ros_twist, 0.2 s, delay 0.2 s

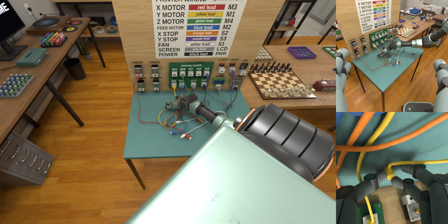R 561 -500 19, 68 -9 -73, 33 93 19, 14, tips 0 -18 145, 12 21 147, -12 5 145. L 431 127 554, 0 -96 -29, -100 0 0, 126, tips 0 75 145, 12 -74 147, -12 -74 147. Base. Camera 108 -52 746, 45 -42 -78, -68 -73 0

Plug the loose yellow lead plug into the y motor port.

right_twist: {linear: {x: 0.000, y: 0.000, z: 0.000}, angular: {x: 0.00, y: 0.00, z: 0.00}}
right_gripper: {position: 0.023}
right_thumb: {thumb_x: 0.000, thumb_y: 0.012, thumb_z: 0.015}
right_index: {index_x: 0.000, index_y: 0.004, index_z: -0.006}
right_middle: {middle_x: 0.000, middle_y: 0.013, middle_z: 0.007}
left_twist: {linear: {x: 0.000, y: 0.000, z: 0.000}, angular: {x: 0.00, y: 0.00, z: 0.00}}
left_gripper: {position: 0.126}
left_thumb: {thumb_x: 0.000, thumb_y: 0.000, thumb_z: 0.000}
left_index: {index_x: 0.000, index_y: 0.000, index_z: 0.000}
left_middle: {middle_x: 0.000, middle_y: 0.000, middle_z: 0.000}
cmd_vel: {linear: {x: 0.000, y: 0.000}, angular: {z: 0.00}}
